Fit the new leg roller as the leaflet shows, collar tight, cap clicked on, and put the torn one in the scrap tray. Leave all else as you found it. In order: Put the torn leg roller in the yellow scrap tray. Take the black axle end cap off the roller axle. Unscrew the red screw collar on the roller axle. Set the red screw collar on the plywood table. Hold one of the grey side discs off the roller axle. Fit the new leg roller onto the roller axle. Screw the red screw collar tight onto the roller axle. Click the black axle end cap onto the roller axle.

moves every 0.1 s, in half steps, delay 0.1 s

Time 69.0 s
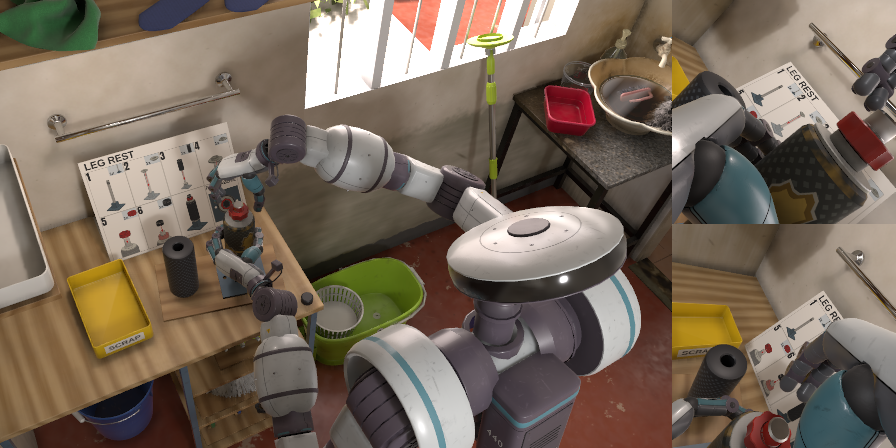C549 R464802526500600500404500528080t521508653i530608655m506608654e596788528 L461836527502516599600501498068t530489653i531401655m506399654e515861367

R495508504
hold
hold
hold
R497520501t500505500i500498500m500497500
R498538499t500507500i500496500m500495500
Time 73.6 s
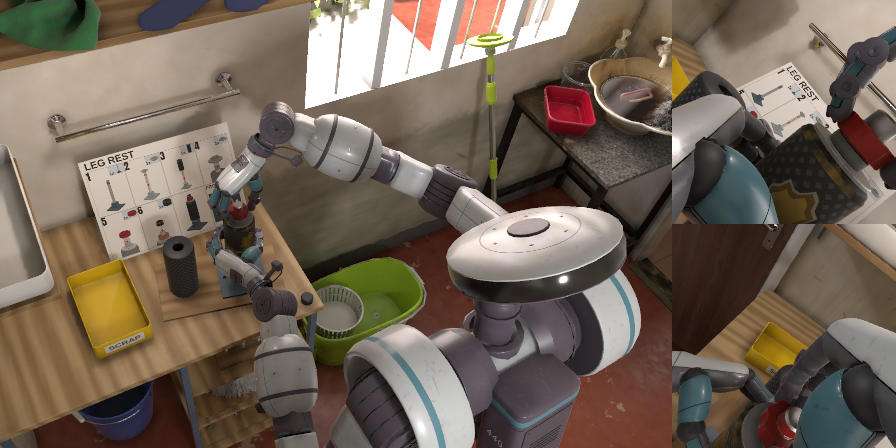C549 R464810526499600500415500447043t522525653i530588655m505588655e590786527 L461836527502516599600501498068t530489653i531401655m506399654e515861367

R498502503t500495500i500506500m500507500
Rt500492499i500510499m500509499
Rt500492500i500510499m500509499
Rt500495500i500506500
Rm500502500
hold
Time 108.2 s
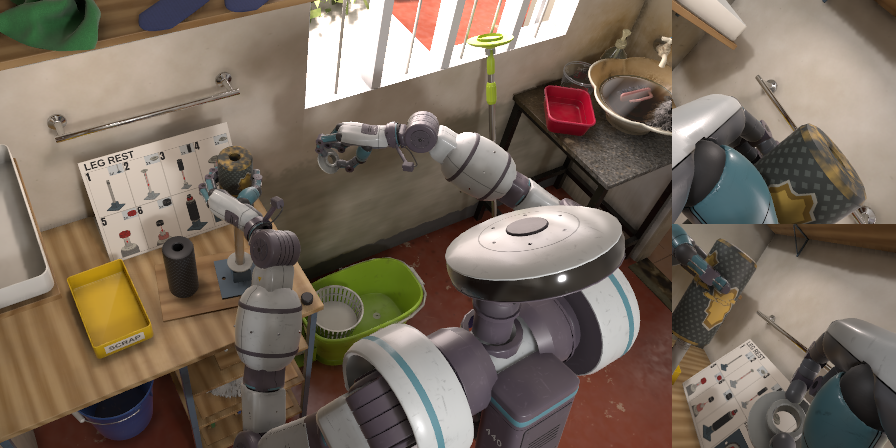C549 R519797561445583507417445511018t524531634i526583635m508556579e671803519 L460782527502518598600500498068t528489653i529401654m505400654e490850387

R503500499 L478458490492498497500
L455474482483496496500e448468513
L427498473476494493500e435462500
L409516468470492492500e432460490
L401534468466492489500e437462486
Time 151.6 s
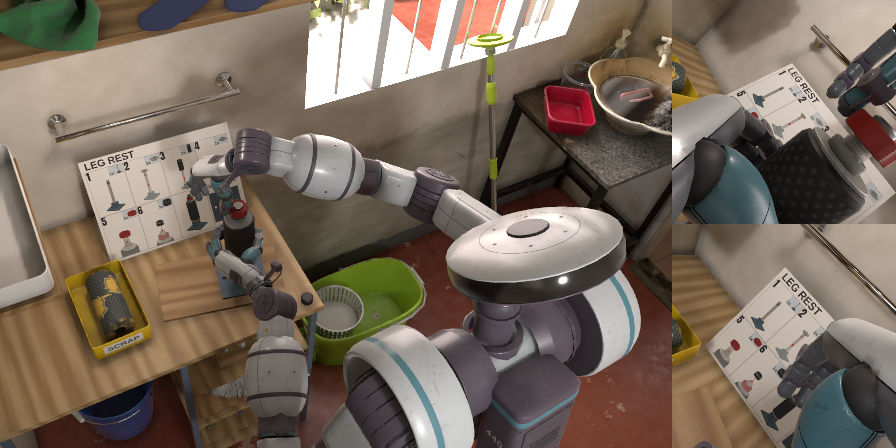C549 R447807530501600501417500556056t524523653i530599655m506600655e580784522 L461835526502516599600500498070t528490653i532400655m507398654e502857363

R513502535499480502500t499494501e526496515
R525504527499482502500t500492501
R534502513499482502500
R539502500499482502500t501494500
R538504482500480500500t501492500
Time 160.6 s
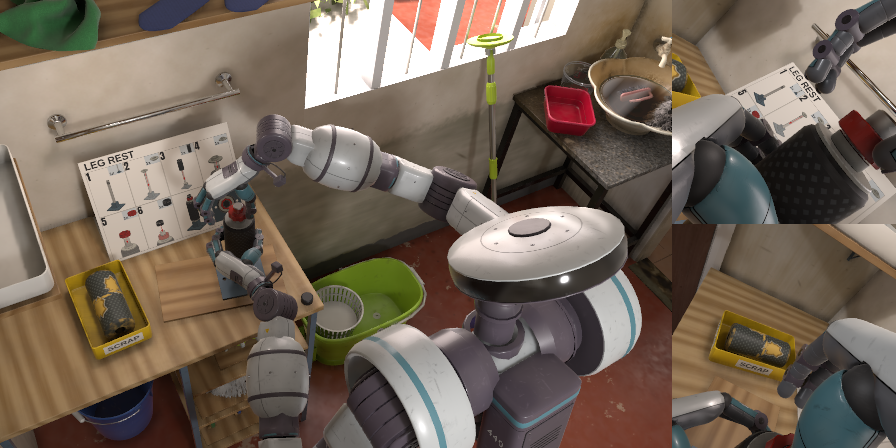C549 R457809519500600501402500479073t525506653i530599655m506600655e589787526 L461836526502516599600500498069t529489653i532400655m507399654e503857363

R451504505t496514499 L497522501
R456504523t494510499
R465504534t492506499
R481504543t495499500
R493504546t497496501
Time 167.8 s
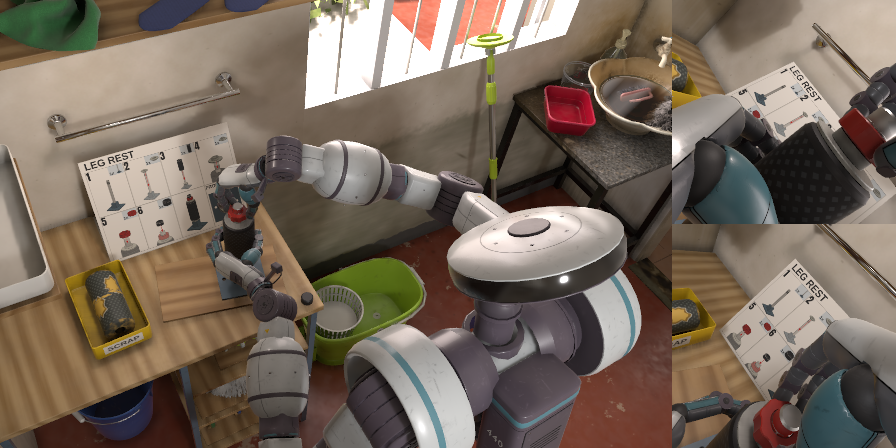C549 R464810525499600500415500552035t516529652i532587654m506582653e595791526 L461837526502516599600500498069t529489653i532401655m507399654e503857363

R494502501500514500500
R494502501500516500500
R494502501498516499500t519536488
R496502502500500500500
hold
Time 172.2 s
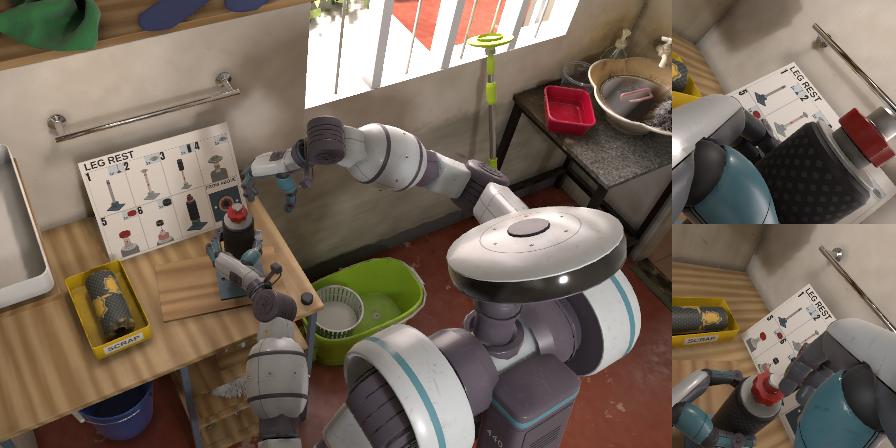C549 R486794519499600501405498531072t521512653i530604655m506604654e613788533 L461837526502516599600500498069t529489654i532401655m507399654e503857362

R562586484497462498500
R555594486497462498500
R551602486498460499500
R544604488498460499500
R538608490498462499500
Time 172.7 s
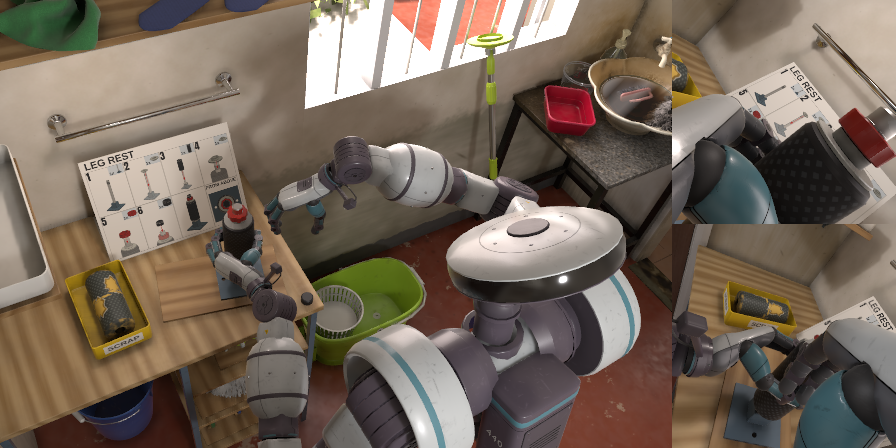C549 R501814514499600501400499497072t521512653i530604655m506604654e634798530 L461837526502516599600500498069t529489654i532401655m507399654e503857362

R530608491498462499500
R526610491498462499500e529526481
R518610491498460499500
R513608492498462499500
R507608493498462499500
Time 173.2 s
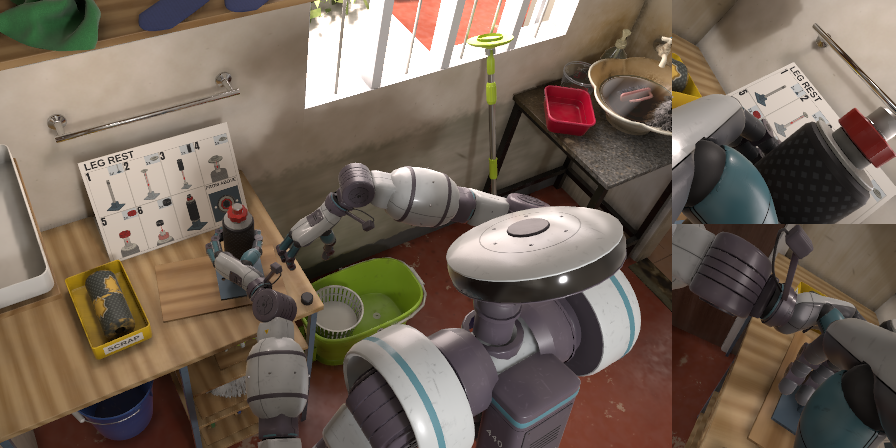C549 R509841511500600500407500464072t521512653i530604655m506604654e643806525 L461837526502516599600500498069t529489654i532401655m507399654e503857362

R502606494500464500500
R498596496500468500500
R495578497500476500500
R496552499501484498500
R497526501
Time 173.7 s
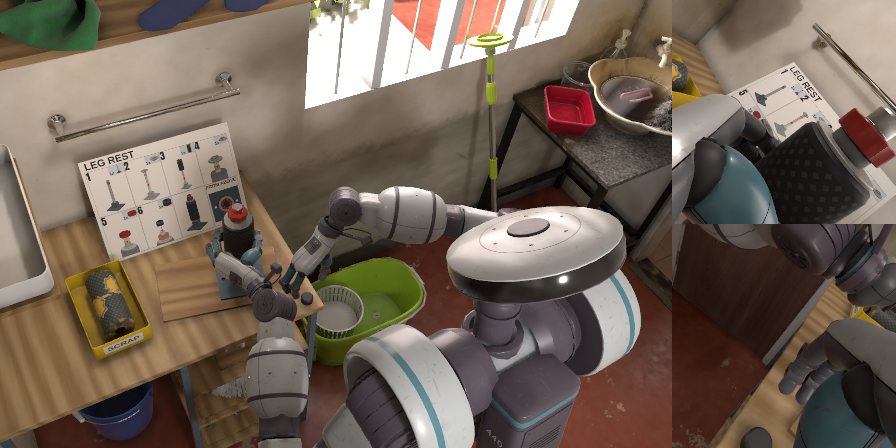C549 R510865509500600500421500438072t521512653i530604655m506604654e640813520 L461837526502516599600500498069t529489654i532401655m507399654e503857362

hold
hold
hold
R500518500t500502500i500499500m500499500
R501534498t500505500i500496500m500495500
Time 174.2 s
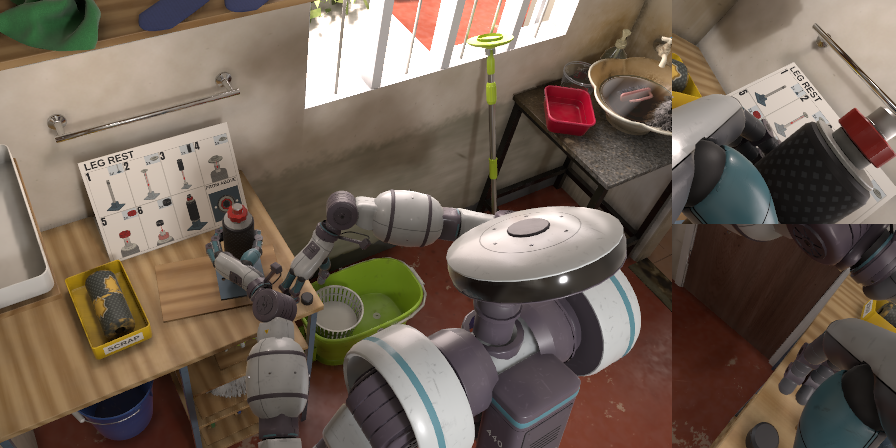C549 R510868509500600501423501436072t521512653i530604655m506604654e639814519 L461837526502516599600500498069t529489654i532401655m507399654e503857362

R501546498
R499542502t500505500i500495500m500495500
R499534502t500504500i500495500m500495500
R499526502t500504500i500495500m500495500
R499516502t500504500i500495500m500495500
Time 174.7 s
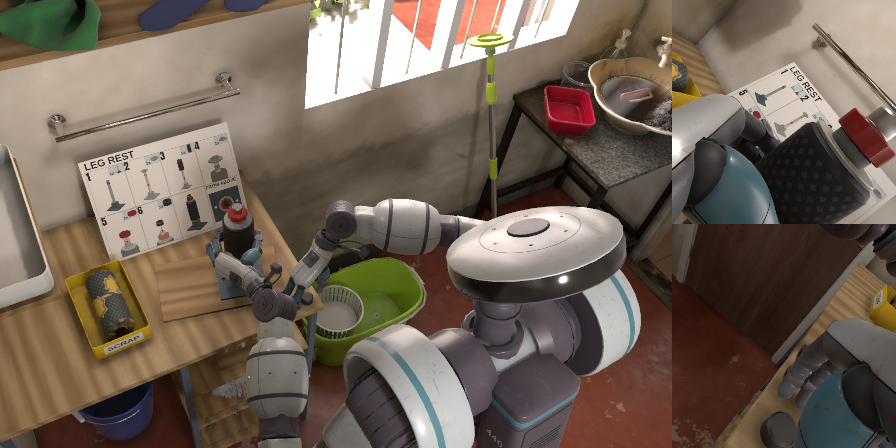C549 R510878509501600500423501436059t522518653i530597655m506597655e638817517 L461837526502516599600500498069t529489654i532401655m507399654e503857362

Rt500504500i500495500m500495500
Rt500504500i500495500m500495500
Rt500504500i500494500m500495500
Rt500504500i500494500m500495500
Rt500504500i500494500m500495500
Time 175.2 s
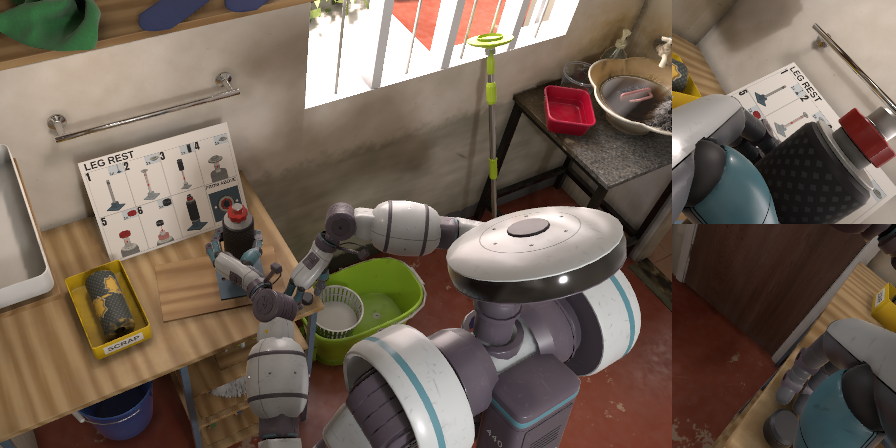C549 R510879509500600501423501436046t522524653i530590655m506589654e638818516 L461837526502516599600500498069t529489654i532401655m507399654e503857362

Rt500504500i500494500m500495500
Rt500504500i500494500m500495500
Rt500504500i500494500m500495500
Rt499504500i500494500m500495500
Rt499504500i500494500m500495500
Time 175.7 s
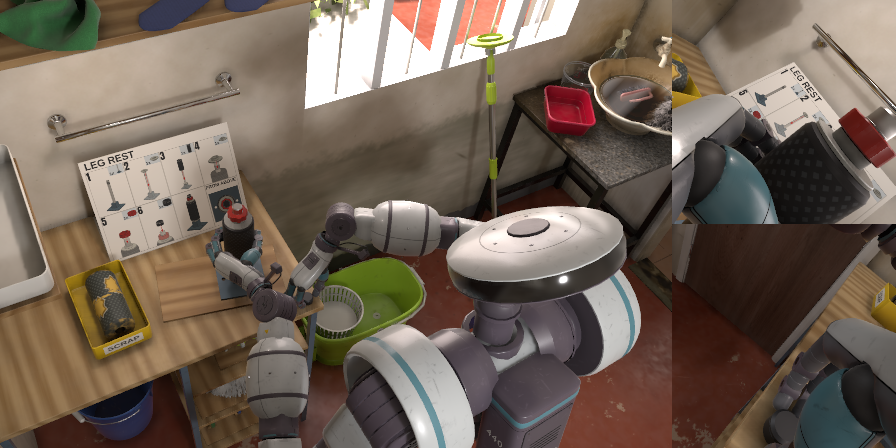C549 R510879509500600501423501436032t522529653i530581655m506582655e638818516 L461837526502516599600500498069t529489654i532401655m507399654e503857362

Rt500504500i500494500m500495500
Rt500499500i500499499m500495500
Rt501507499i500494498m500498499
Rt502522494i500486495m500495497
Rt503535488i499478492m500491495
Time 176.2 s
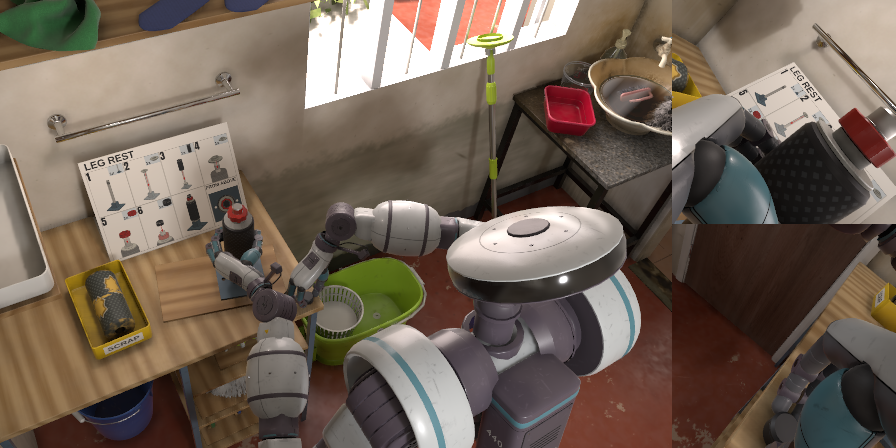C549 R510879509500600501423501436027t521530653i530577655m506577655e638818517 L461837526502516599600500498069t529489654i532401655m507399654e503857362

R499500502t504538486i499476490m500489495
R499484502i499475490m501488495
R497466501t504535487e503482514
R496442502
R494426506498502499500
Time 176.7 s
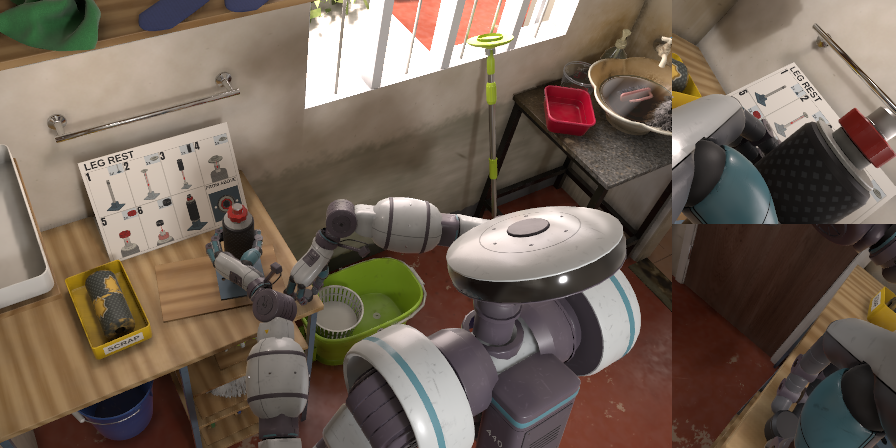C549 R510874508500600501423501436023t521534653i530577654m506577654e639817518 L461837526502516599600500498069t529489654i532401655m507399654e503857362

R485408512500504500500
R474398517498508499500
R465392520498510499500
R461394522498514499500
R463396523500518500500e469456528
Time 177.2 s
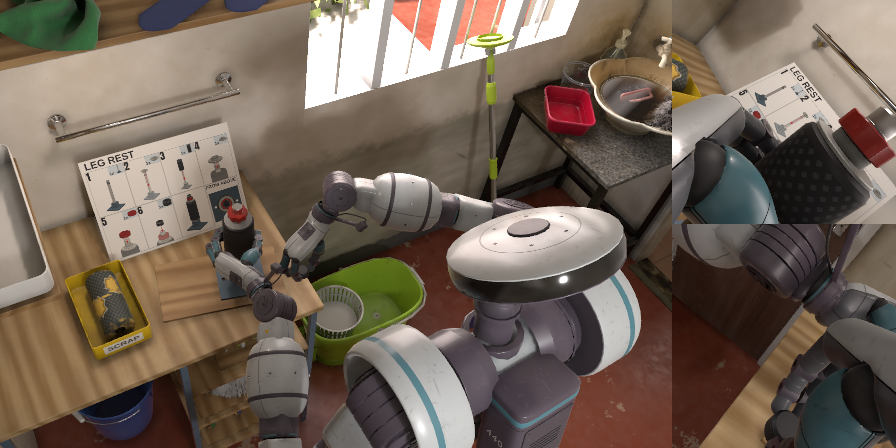C549 R505849512501600500420501441023t521534653i530577654m506577654e635808524 L461837526502516599600500498069t529489654i532401655m507399654e503857362

R463392523500520500500e471452526
R464392522500524500500e470454523
R462394518500526500500e468456522
R459396518500530500500
R456396516500532500500
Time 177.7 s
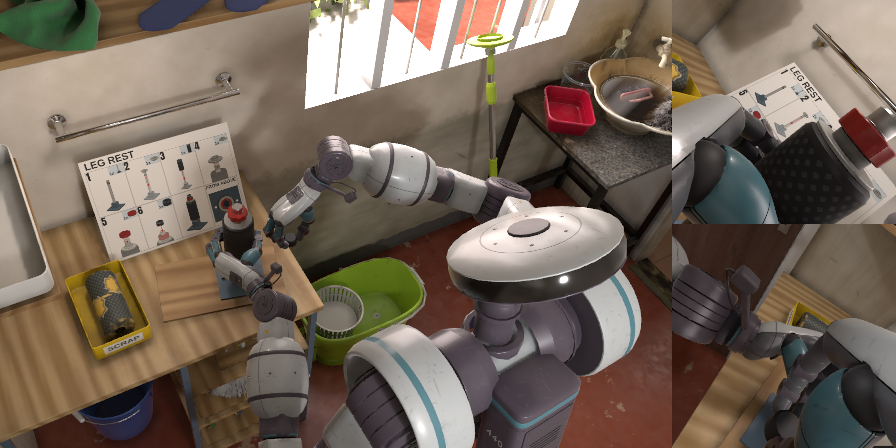C549 R496822516501600500409501458023t521534653i530577654m506577654e627797530 L461837526502516599600500498069t529489654i532401655m507399654e503857362

R446400516500534500500
R436408517500534500500
R419424520500534500500
R408442522500532500500
R404472525502526501500
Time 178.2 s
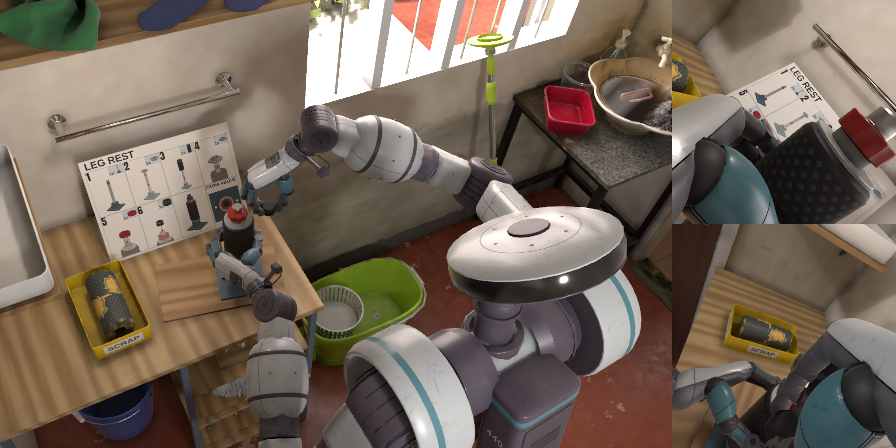C549 R480798520501600499401501487023t521534653i530577654m506577654e612785533 L461837526502516599600500498069t529489654i532401655m507399654e503857362

R408498525502520501500
R431518521502514501500
R456520516502508501500
R479516510
hold
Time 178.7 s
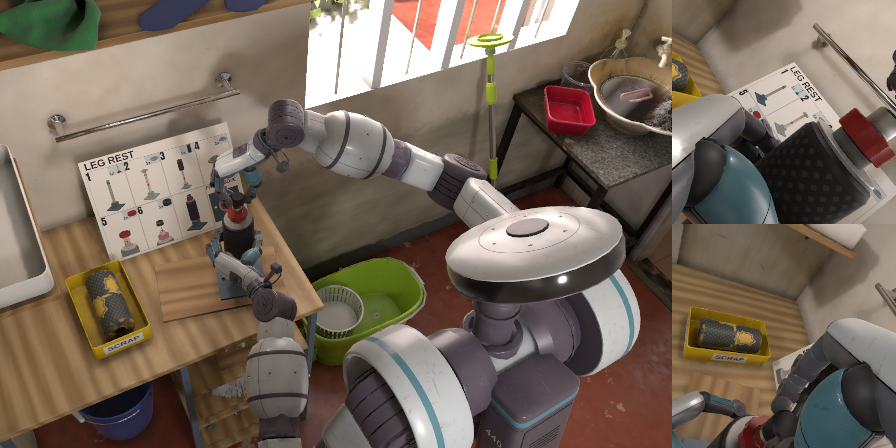C549 R463798525501600499400501500023t521534653i530577654m506577654e595781530 L461837526502516599600500498069t529489654i532401655m507399654e503857362

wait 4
R498504503
hold
hold
R499504502
hold
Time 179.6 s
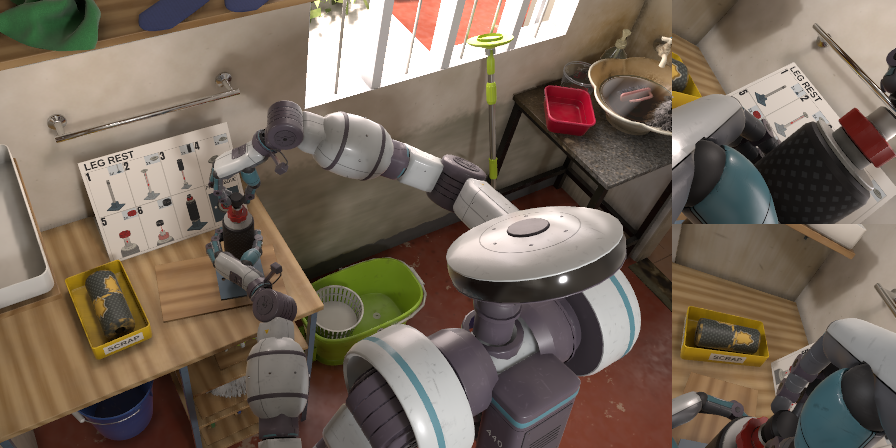C549 R462799525501600500400501500023t521534653i530577654m506577654e595781530 L461837526502516599600500498069t529489654i532401655m507399654e503857362

hold
R498502503498500499500
R498502503495500497500
R498502503490500493500
R498504503487500491500
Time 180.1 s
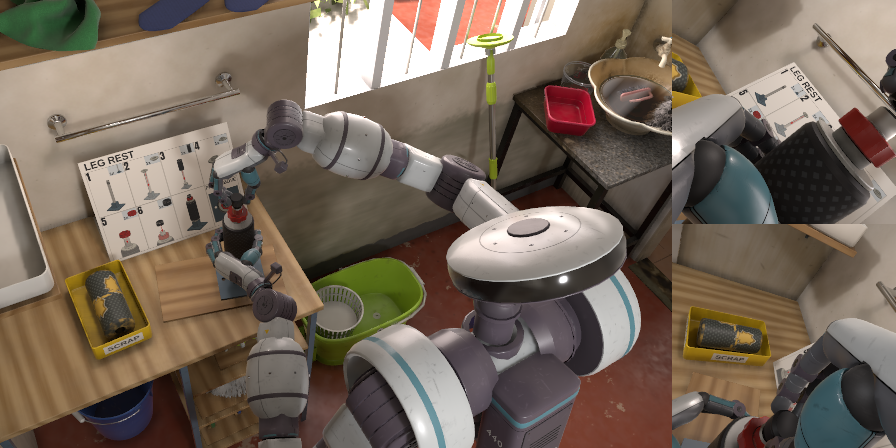C549 R463799525502600498400502500023t521534653i530577654m506577654e594781530 L461837526502516599600500498069t529489654i532401655m507399654e503857362

R496504502487500491500
R496504502488500492500e487490498
R497502501492500494500
R499502502495500497500
hold
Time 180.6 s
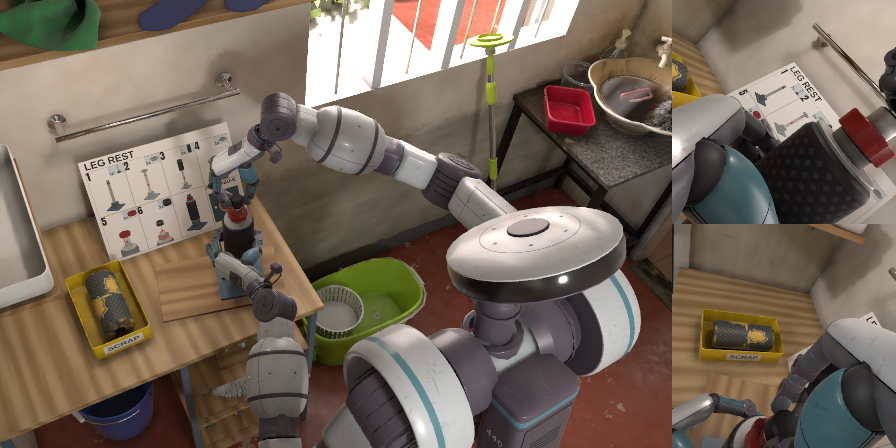C549 R463799524508599488400508500023t521534653i530577654m506577654e591779529 L461837526502516599600500498069t529489654i532401655m507399654e503857362

R499502504
hold
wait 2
R496504502
R497508501
R497512501
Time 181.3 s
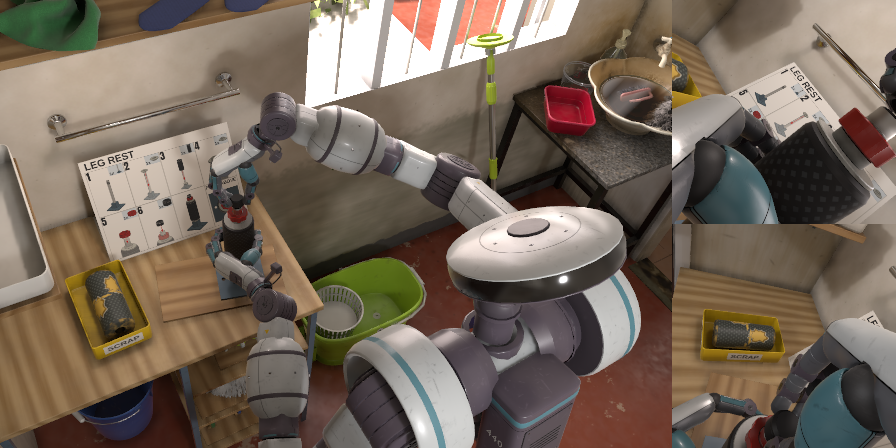C549 R463799524509599488400509500023t521534653i530577654m506577654e591779529 L461837526502516599600500498069t529489654i532401655m507399654e503857362

R497514501
R498514503
R498514503
R498514503
R499514502
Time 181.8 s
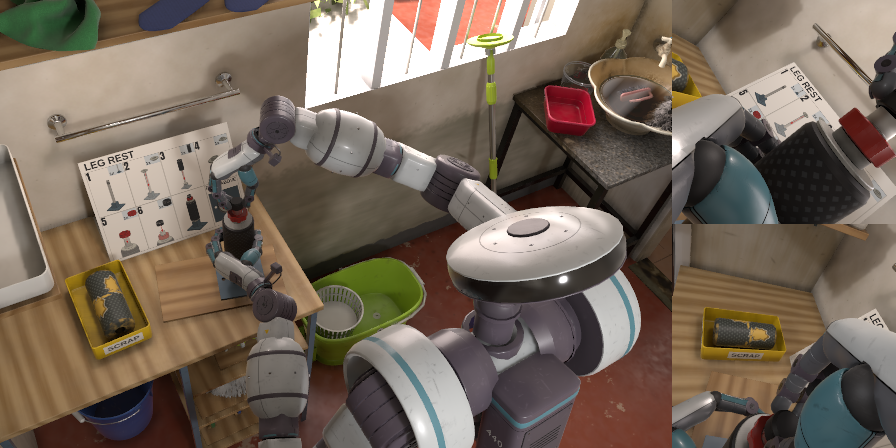C549 R462802524509599488400509500023t521534653i530577654m506577654e591781529 L461837526502516599600500498069t529489654i532401655m507399654e503857362

R499514502
R498514503t503535488
R498512503
R498514503
R498518503
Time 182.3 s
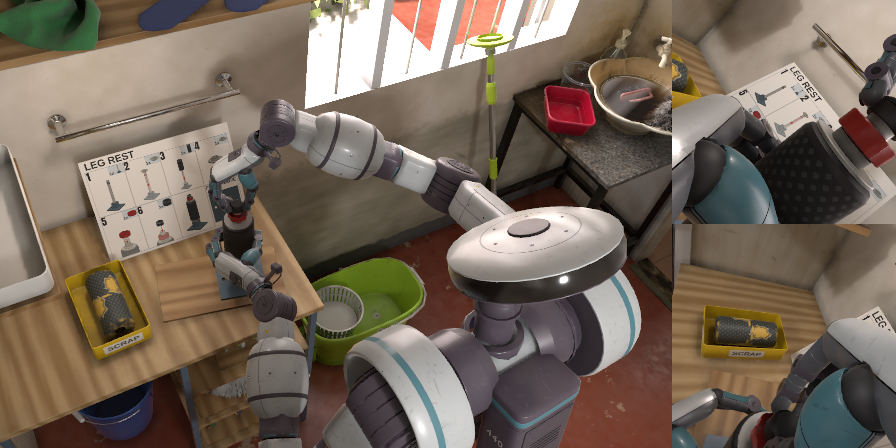C549 R462804524509599488400509500023t521533653i530577654m506577654e591782529 L461837526502516599600500498069t529489654i532401655m507399654e503857362

R498520503
R498520503498500499500
hold
hold
R499514504
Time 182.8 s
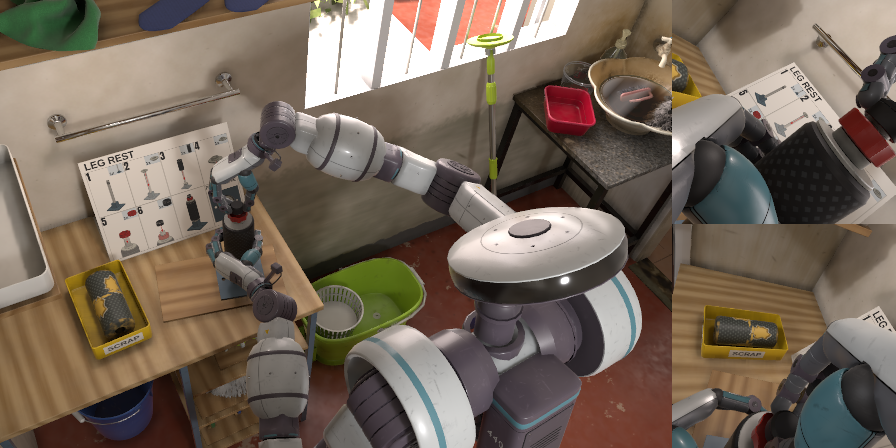C549 R462805524508599488400508500023t521532653i530575654m506576653e591783528 L461837525502516599600500498069t529489654i532400655m507399654e503857362

R498508506
R498504506
R499502504
R499500504t503537486i499477491
R499498504
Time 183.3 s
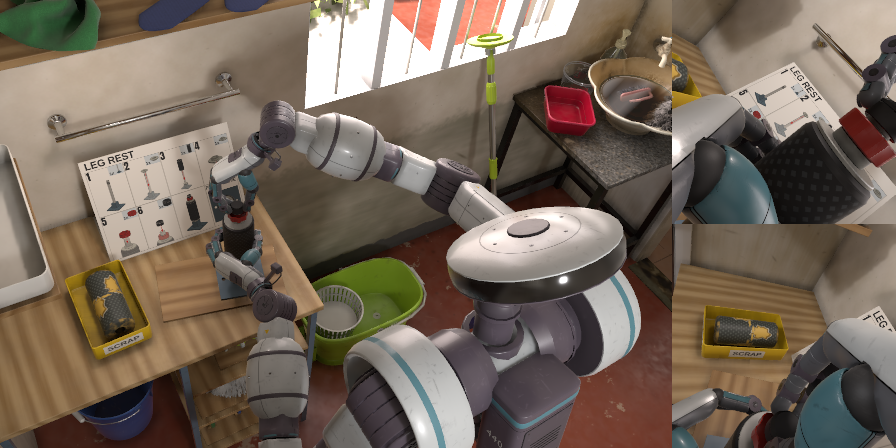C549 R462804524508599488400508500023t521533653i530576654m506576653e591783528 L461837526502516599600500498069t529489654i532401655m507399654e503857362

hold
hold
R499502502500500500500
hold
hold
hold
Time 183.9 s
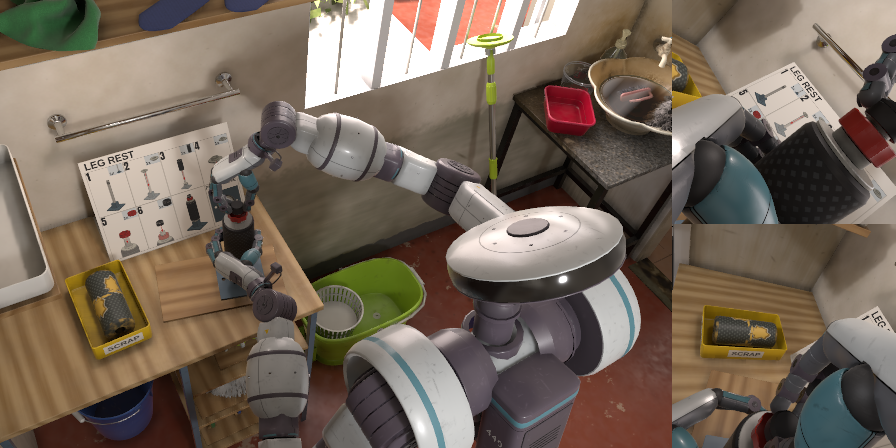C549 R462804524508599488400508500023t522533653i531576654m506577653e592783529 L461837526502516599600500498069t529489654i532401655m507399654e503857362

R498500503t502532490i498479493m500491497 L500514500t496468495i498521496m500511498
R498498503t501514497i499491498m500496499 L500510500t498486499i499509499m500505499
R498496503t500499500i501500500m501500500 L499506502t500501500i500499500m500500501
R498496503i501500500m500501500 L499502502m500499500
R498496503498500499500i500501499 L500498500i500499500
R501492503t500501499m500501499 L501494498t500499500m500499499
R502478501t500500499i500502499m500503500 L501494491t500501500i500498500m500498500
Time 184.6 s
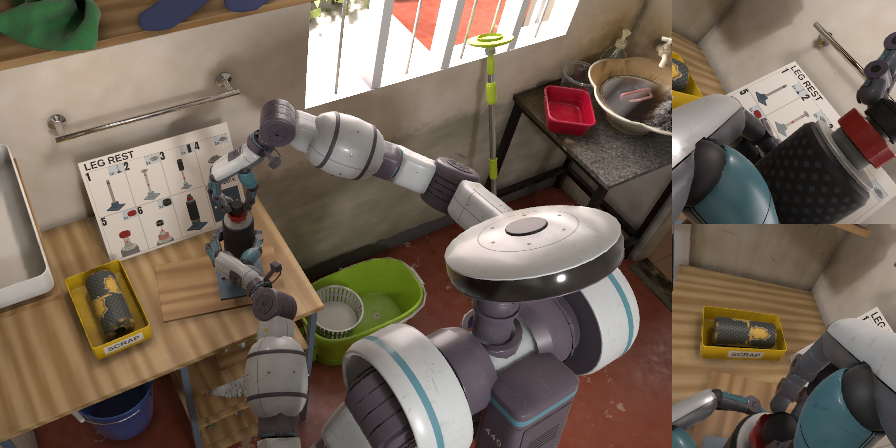C549 R462803524508599488400508500028t522529653i531578655m506577654e591782529 L460836526502517599600499498073t529491653i531399655m507397654e503857363

R503462499500500500500t500496499i500507499m500507500 L500498478t499505500i500493500m500494500
R512456503502502508500t499493500i499512500m500510501 L498498460t495508500i499488500m499490500e492494458
R524466507505504518500t499491501i499513501m500512501 L499496444t494510500i499487500m499488500e490492443
R539484514505506528500t500491501i499512501m500513501 L499492437t495509500i499489500m499489500e490490436
R547498517507508533500t500490500i500511500m500512500 L499490437t497509500i499491500m500490500e493490435
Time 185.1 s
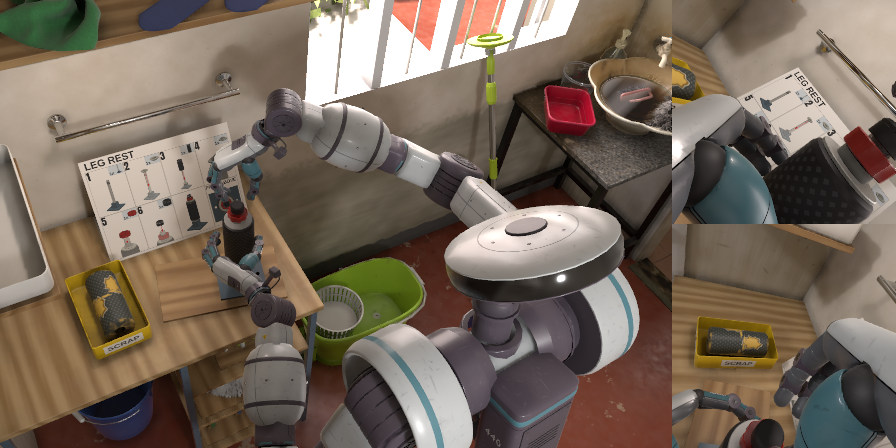C549 R464794525502599489400502501044t521524653i530589654m506588654e595780531 L460835519502517599600499498091t525499654i531387655m506387654e501856356

R550508519509510537500t500489500i500511500m500512500 L498492438t498508499i499491500m500490500e496488435
R548512518508508539500t500489500i500511500m500511500 L498494438t499507499i499495500m500492500e497486436
R545512516508508539500t500491500i500509500m500509500 L499492441i500495500
R548514515508508539500t500496500 L498494446
R552516516509508537500 L500496468
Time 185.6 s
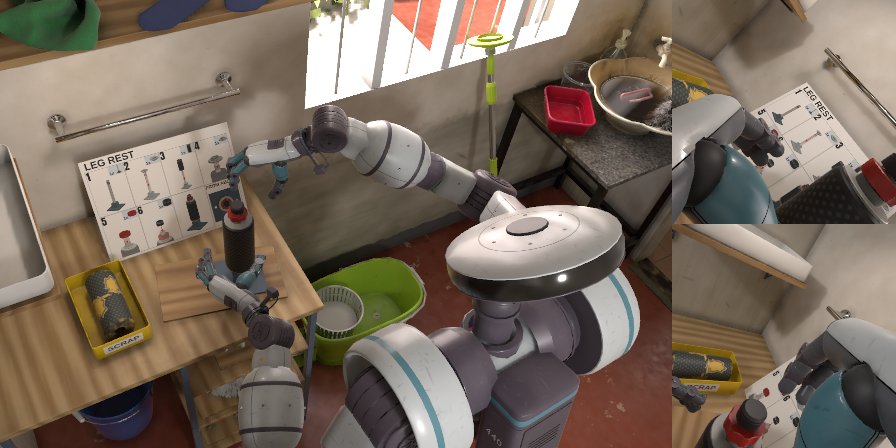C549 R474794530470595497405471508076t521509653i530606655m506606654e620795530 L460832503502517599600499498116t522511653i530375655m506374654e500853339

R559516520507508536500
R557514519506506531500 L502502501
R551514517506506523500
R531508511
hold
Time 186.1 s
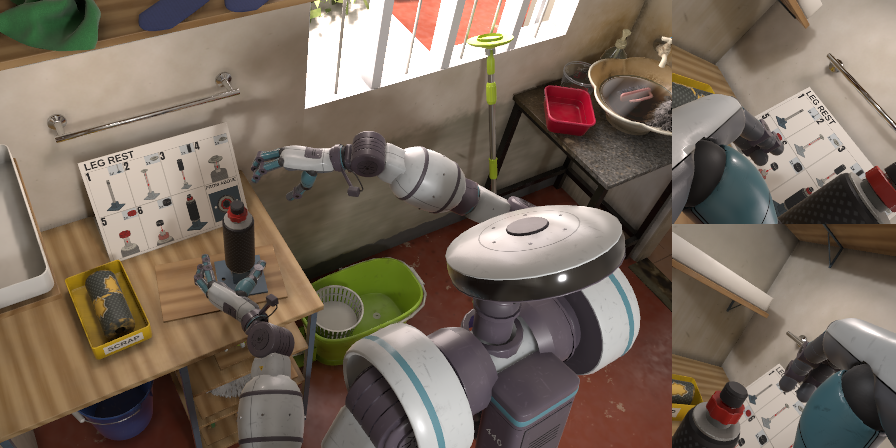C549 R487796535445583506417445510080t521508653i530608655m506608654e643809523 L460831499502517599600499498118t522512652i530373654m506373654e500852335

R498502499499500502500
hold
hold
R502502501
hold
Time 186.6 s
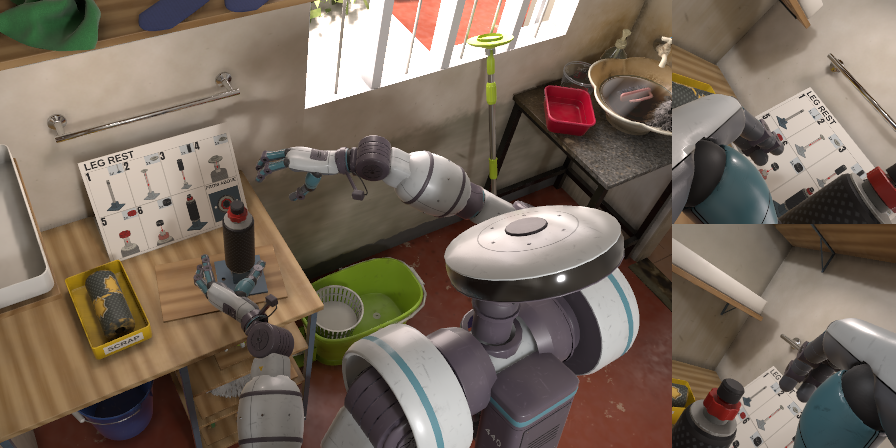C549 R488797535443582506419443511080t521508653i530608655m506608654e645810522 L460831499502517599600499498118t522512652i530373654m506373654e500852335

R503502499
hold
hold
hold
hold
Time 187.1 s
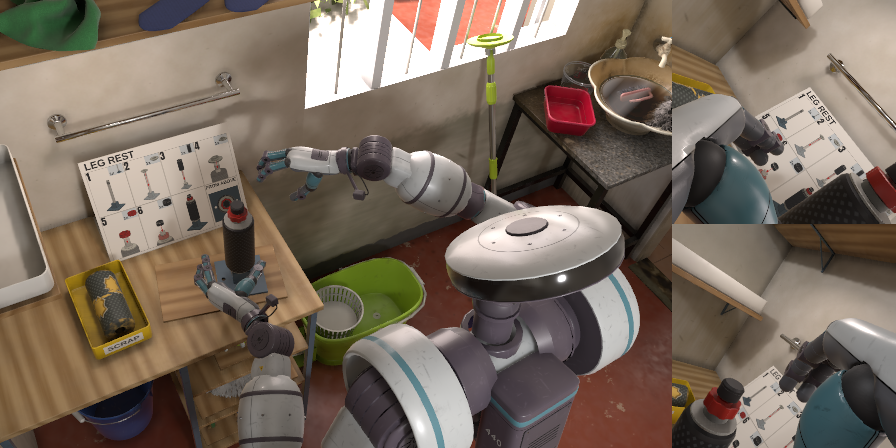C549 R488797535443582506419443511080t521508653i530608655m506608654e646810522 L460831499502517599600499498118t522512652i530373654m506373654e500852335

hold
hold
hold
hold
hold
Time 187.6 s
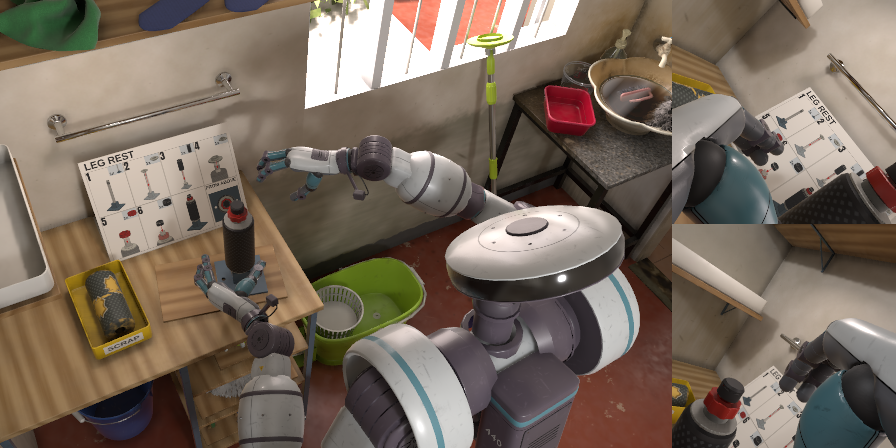C549 R488797535443582506419443511080t521508653i530608655m506608654e646810522 L460831499502517599600499498118t522512652i530373654m506373654e500852335

done
